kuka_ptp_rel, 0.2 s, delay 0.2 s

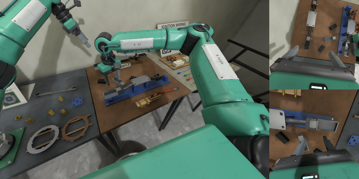R joints 107 23 -98 98 -75 87 48, 559 -39 926, 1 0 -100, -44 90 -1, 64. L joints 102 11 -70 42 100 -96 -45, 775 57 1083, 6 -42 -90, -99 -14 0, 110. Torso joints 481. Head -19 46. Camera 133 -26 1273, 65 -23 -72, -32 -95 0

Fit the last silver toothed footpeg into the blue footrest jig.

R: PTP_REL {A1 -0.86, A2 0.12, A3 0.60, A4 -1.32, A5 -0.81, A6 0.56, A7 -18.19}
